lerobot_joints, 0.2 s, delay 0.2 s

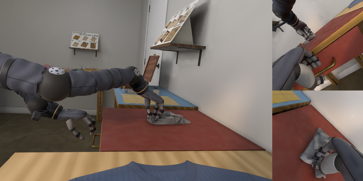R joints 72 36 -60 53 -139 62 -139, 760 -393 820, 9 -4 -100, 91 -39 9, 1, tips 15 37 125, 22 52 126, 5 53 125, -13 48 122, -27 49 109. L joints 57 -13 -93 79 -7 -64 80, 492 -285 751, 43 -26 -86, -74 44 -50, 26, tips 15 -26 124, 21 -67 125, 4 -68 125, -12 -68 122, -27 -70 109. Torso joints 557. Base. Camera 187 -923 1067, 64 75 -17, 76 -64 8
{"right_j1.pos": 71.8, "right_j2.pos": 35.9, "right_j3.pos": -59.8, "right_j4.pos": 52.8, "right_j5.pos": -139.4, "right_j6.pos": 61.8, "right_j7.pos": -139.5, "right_grip.pos": 1, "right_thumb_x.pos": 15.1, "right_thumb_y.pos": 36.7, "right_thumb_z.pos": 125.2, "right_index_x.pos": 22.1, "right_index_y.pos": 52.1, "right_index_z.pos": 126.2, "right_middle_x.pos": 5.4, "right_middle_y.pos": 53.4, "right_middle_z.pos": 124.9, "right_ring_x.pos": -13.0, "right_ring_y.pos": 48.0, "right_ring_z.pos": 122.4, "right_little_x.pos": -27.1, "right_little_y.pos": 48.6, "right_little_z.pos": 109.4, "left_j1.pos": 57.3, "left_j2.pos": -12.6, "left_j3.pos": -92.7, "left_j4.pos": 78.9, "left_j5.pos": -7.2, "left_j6.pos": -63.9, "left_j7.pos": 79.7, "left_grip.pos": 27, "left_thumb_x.pos": 14.8, "left_thumb_y.pos": -26.3, "left_thumb_z.pos": 123.9, "left_index_x.pos": 20.9, "left_index_y.pos": -67.3, "left_index_z.pos": 125.1, "left_middle_x.pos": 4.0, "left_middle_y.pos": -67.9, "left_middle_z.pos": 125.1, "left_ring_x.pos": -12.4, "left_ring_y.pos": -68.2, "left_ring_z.pos": 121.6, "left_little_x.pos": -27.3, "left_little_y.pos": -70.4, "left_little_z.pos": 109.0, "t1.pos": 557.1, "forward.pos": 0.0, "left.pos": 0.0, "turn_left.pos": 0.0}

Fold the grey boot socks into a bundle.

{"right_j1.pos": 69.4, "right_j2.pos": 41.6, "right_j3.pos": -60.0, "right_j4.pos": 66.8, "right_j5.pos": -140.1, "right_j6.pos": 67.7, "right_j7.pos": -133.2, "right_grip.pos": 0, "right_thumb_x.pos": 20.5, "right_thumb_y.pos": 79.4, "right_thumb_z.pos": 101.8, "right_index_x.pos": 18.2, "right_index_y.pos": 28.1, "right_index_z.pos": 113.8, "right_middle_x.pos": 5.1, "right_middle_y.pos": 42.6, "right_middle_z.pos": 119.2, "right_ring_x.pos": -12.7, "right_ring_y.pos": 46.6, "right_ring_z.pos": 121.8, "right_little_x.pos": -27.0, "right_little_y.pos": 48.6, "right_little_z.pos": 109.4, "left_j1.pos": 57.4, "left_j2.pos": -12.6, "left_j3.pos": -92.7, "left_j4.pos": 79.1, "left_j5.pos": -7.2, "left_j6.pos": -64.0, "left_j7.pos": 79.7, "left_grip.pos": 27, "left_thumb_x.pos": 15.0, "left_thumb_y.pos": -26.7, "left_thumb_z.pos": 124.0, "left_index_x.pos": 20.9, "left_index_y.pos": -66.9, "left_index_z.pos": 125.1, "left_middle_x.pos": 4.0, "left_middle_y.pos": -67.5, "left_middle_z.pos": 125.2, "left_ring_x.pos": -12.4, "left_ring_y.pos": -69.0, "left_ring_z.pos": 121.7, "left_little_x.pos": -27.2, "left_little_y.pos": -70.3, "left_little_z.pos": 109.0, "t1.pos": 556.9, "forward.pos": -0.2, "left.pos": 0.0, "turn_left.pos": 0.0}
